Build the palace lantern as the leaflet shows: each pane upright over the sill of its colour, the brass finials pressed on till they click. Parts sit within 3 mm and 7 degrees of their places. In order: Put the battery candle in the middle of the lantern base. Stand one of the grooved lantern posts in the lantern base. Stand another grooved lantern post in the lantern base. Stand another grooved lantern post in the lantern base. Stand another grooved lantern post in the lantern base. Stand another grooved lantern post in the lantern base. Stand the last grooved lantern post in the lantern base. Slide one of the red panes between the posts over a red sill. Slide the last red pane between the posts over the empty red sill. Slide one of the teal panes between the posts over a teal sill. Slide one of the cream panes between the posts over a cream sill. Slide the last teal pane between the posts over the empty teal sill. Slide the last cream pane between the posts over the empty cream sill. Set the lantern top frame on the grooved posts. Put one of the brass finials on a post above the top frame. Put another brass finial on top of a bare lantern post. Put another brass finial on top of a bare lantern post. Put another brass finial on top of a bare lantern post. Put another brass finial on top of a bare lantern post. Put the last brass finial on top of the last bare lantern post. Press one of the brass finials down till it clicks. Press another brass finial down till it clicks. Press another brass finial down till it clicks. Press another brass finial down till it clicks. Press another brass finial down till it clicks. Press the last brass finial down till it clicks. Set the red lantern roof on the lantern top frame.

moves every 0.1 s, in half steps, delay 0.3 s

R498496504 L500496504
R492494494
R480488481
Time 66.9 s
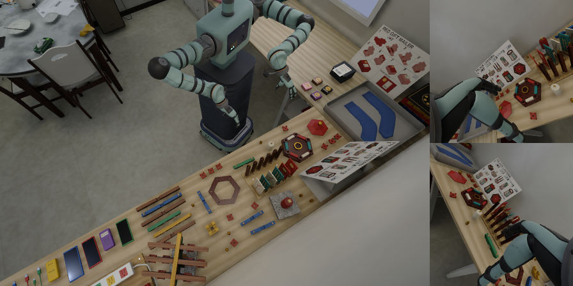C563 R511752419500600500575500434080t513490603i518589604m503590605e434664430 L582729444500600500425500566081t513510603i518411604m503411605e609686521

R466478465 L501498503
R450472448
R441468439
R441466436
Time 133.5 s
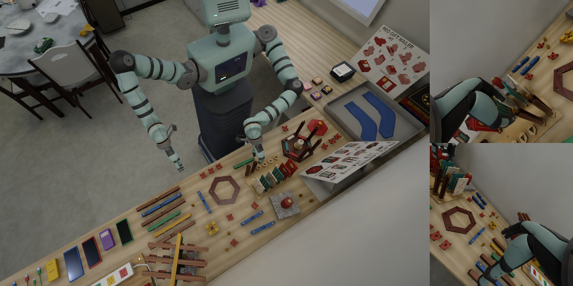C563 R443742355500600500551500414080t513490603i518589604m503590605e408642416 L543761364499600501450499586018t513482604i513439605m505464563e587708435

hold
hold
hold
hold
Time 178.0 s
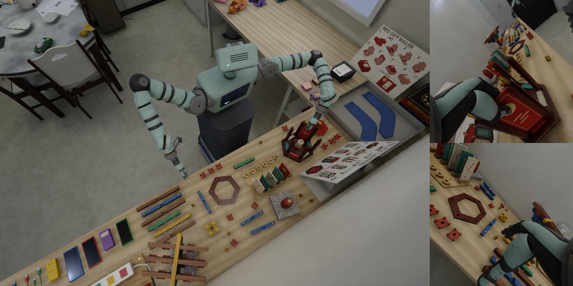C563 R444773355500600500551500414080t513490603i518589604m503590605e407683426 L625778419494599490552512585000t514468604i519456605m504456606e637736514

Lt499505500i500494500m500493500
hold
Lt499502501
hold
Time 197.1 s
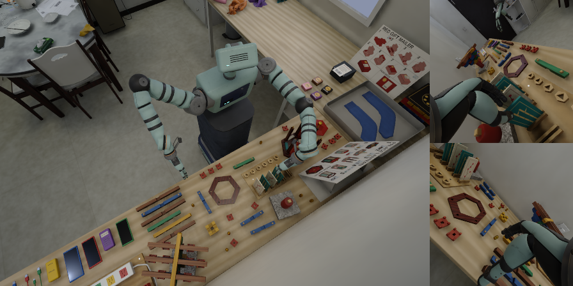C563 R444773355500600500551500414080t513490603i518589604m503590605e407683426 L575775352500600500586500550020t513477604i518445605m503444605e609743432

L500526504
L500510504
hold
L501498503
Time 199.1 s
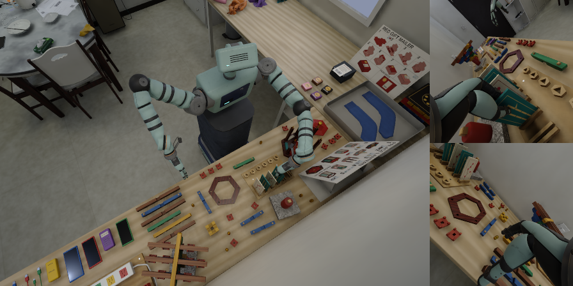C563 R444773355500600500551500414080t513490603i518589604m503590605e407683426 L576784352500600500586500551000t513467604i517456605m504456605e609748433

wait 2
L500476504
L500454504
L501432503
L499410502
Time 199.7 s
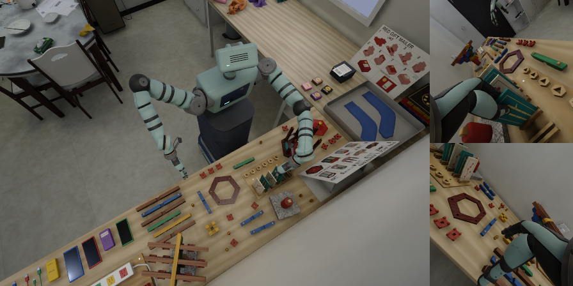C563 R444773355500600500551500414080t513490603i518589604m503590605e407683426 L576784352500600500586500550000t513466604i518456604m503456606e609748433

L499402502
L501400503
L500402504
L500408504
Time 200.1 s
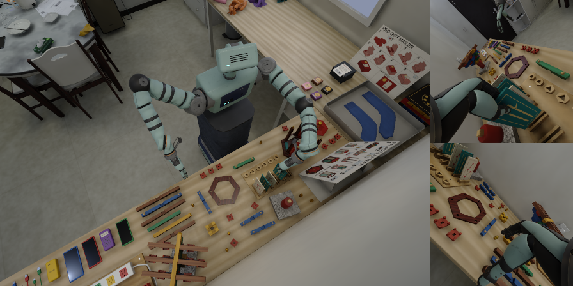C563 R444773355500600500551500414080t513490603i518589604m503590605e407683426 L575768352500600500586500551000t513466604i518456604m503457605e609741432

L501426503
L501446503
L500470504
hold
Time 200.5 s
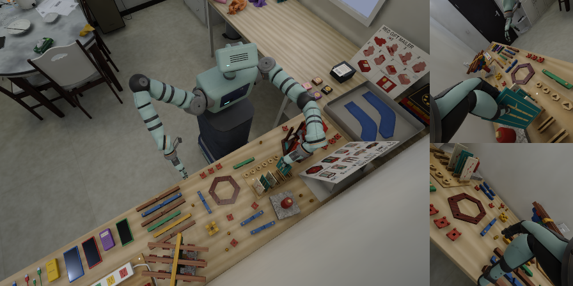C563 R444773355500600500551500414080t513490603i518589604m503590605e407683426 L576747352500600500586500551000t513466604i518456604m503457605e607728430

hold
hold
B500497500
B501490500
Lm502518488 B502480500
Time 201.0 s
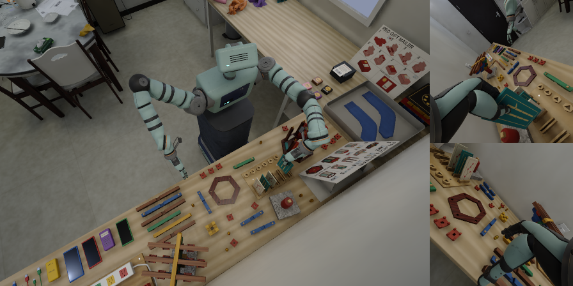C563 R444773355500600500551500414080t513490603i518589604m503590605e407683426 L576743352500600500586500551000t513466604i518456604m503457605e606724429

B503470500
B503460499
B504452499
B505446499
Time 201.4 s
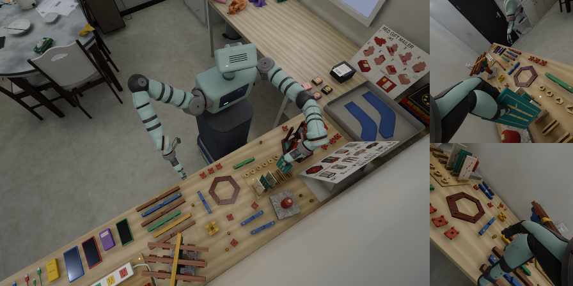C563 R441772353499600500551500414080t513490603i518589604m503590605e404683423 L573742351499600500586501551000t513466604i518456604m503457605e602724427

B505440499
B505437500
B505435500
B505436499
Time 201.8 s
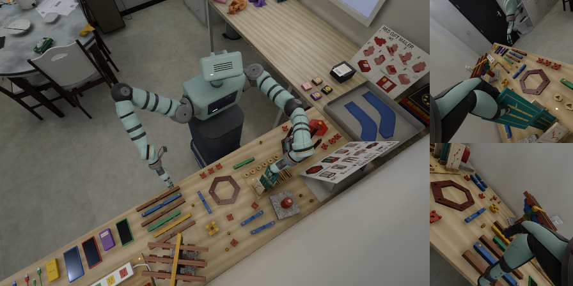C563 R423773341500600500551500414080t513490603i518589604m503590605e387683412 L555743338500600500586500550000t513466604i518456604m503457605e585724414

B506437499
B505441499
B504446499
B504453499
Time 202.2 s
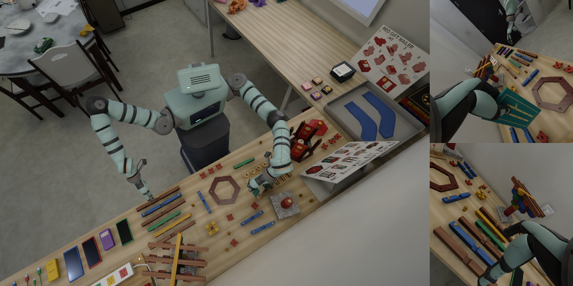C563 R399773324500600500551500414080t513490603i518589604m503590605e363683395 L531743321500600500586500550000t513466604i518456604m503457605e562724398

B504461500
B503470500
B501480500
Lt506460471m502519487 B500491500
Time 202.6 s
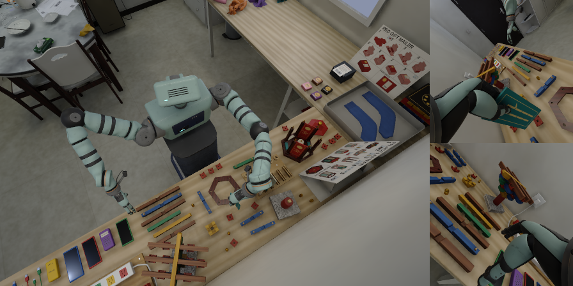C563 R378773310500600500550500414080t513490603i518589604m503590605e343682382 L510743306500600500587500550000t513466604i518456604m503457605e542724384

hold
hold
hold
hold
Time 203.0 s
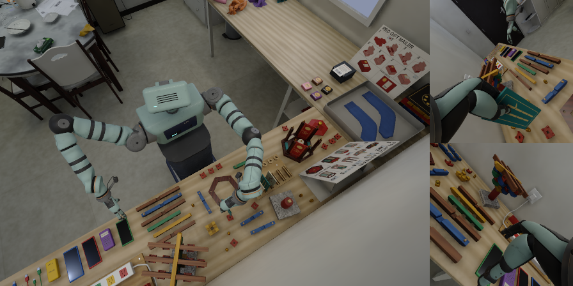C563 R370773304500600501550500414080t513490603i518589604m503590605e335682376 L502743301500600500587500550000t513466604i518456604m503457605e534724378

hold
hold
hold
hold
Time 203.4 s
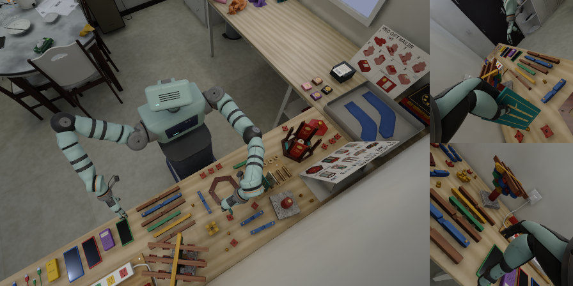C563 R371773305500600500550500414080t513490603i518589604m503590605e335683376 L503743302500600500587500550000t513466604i518456604m503457605e534724378

hold
L517492515500490500500
L533488528501480498500
L551484542501472498500
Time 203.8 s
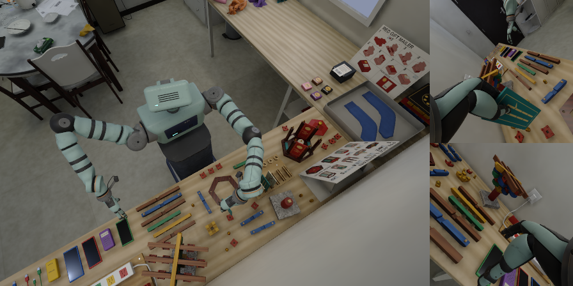C563 R371773305500600500550500414080t513490603i518589604m503590605e335683376 L503743301500600500587500550000t513466604i518456604m503457605e534724378

L561482551500466500500
L564482555500464500500
L565482553501464498500
L566480552501464498500
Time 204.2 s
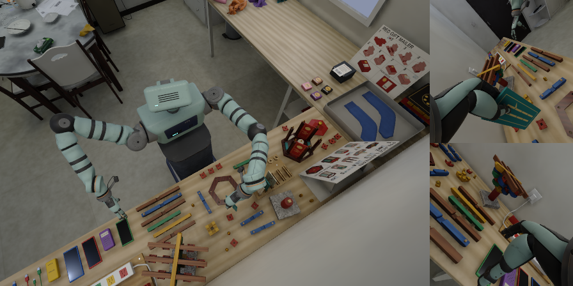C563 R371773305500600500550500414080t513490603i518589604m503590605e335683376 L511740308501600500577499564000t513466604i518456604m503457605e546724388

L563482552501464498500
L563482552501464498500
L566484552501462498500
L565484553501462498500
